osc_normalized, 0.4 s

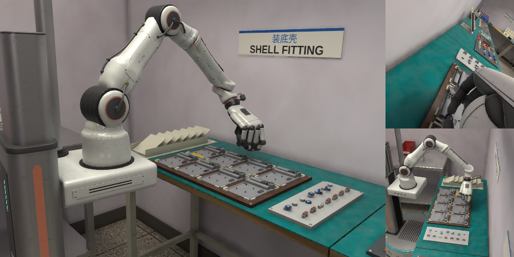R 661 -41 44, 1 -1 -100, 11 -99 2, 4, tips 24 47 155, 26 82 157, 9 64 89, -14 60 80, -31 59 73. Base. Camera -341 -998 456, 58 78 -23, 81 -59 2

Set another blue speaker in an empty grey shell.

[-0.013, 0.097, -0.168, 0.000, 0.000, 0.000, 1.00, 0.000, 0.000, 0.000, 0.000, 0.000, 0.000, 0.000, 0.000, 0.000, 0.000, 0.000, 0.000, 0.000, 0.000, 0.000, 0.000, 0.000, 0.000]
